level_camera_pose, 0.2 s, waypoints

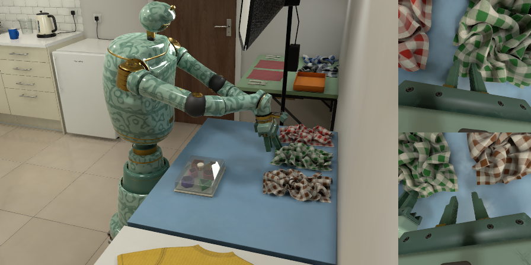R 281 760 1454, 19 98 -7, -31 0 -95, 30. L 358 841 1607, 43 89 -15, -32 -1 -95, 21. Base. Camera 1638, -1 43 90, 100 2 0
R570690613519598493469500405030 L590710652543589485468499405021 B500500500

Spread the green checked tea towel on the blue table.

L589711652543589485468499405021
